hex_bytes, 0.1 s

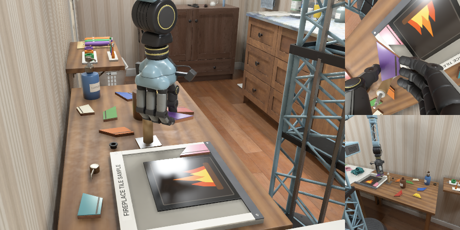R -28 383 843, 5 100 8, -46 9 -88, 45, tips 0 -67 178, 30 0 170, 0 1 171, -30 -2 169. Camera 514, 0 41 91, 100 -1 0

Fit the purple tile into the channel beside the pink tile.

8368658B67FC7D0640CD5800800800800800800800800800800800800
